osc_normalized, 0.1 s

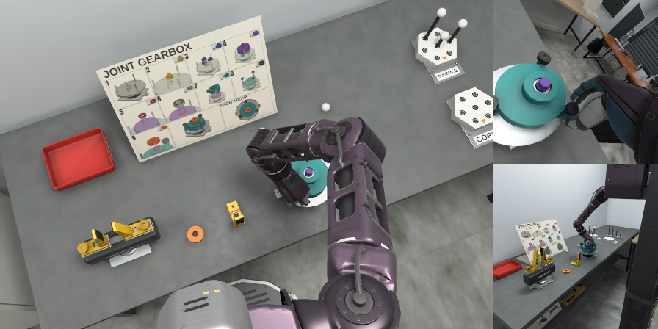R 368 -230 101, 0 1 -100, -84 -54 0, 31, tips 13 18 104, 20 61 106, 5 61 105, -8 33 55, -18 33 50. Base. Camera 111 -36 1207, 31 -9 -95, -28 -96 0

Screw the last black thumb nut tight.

[0.001, -0.001, 0.003, 0.001, -0.005, 0.335, 0.23, 0.000, 0.000, 0.000, 0.000, 0.000, 0.000, 0.000, 0.000, 0.000, 0.000, 0.000, 0.000, 0.000, 0.000, 0.000, 0.000, 0.000, 0.000]
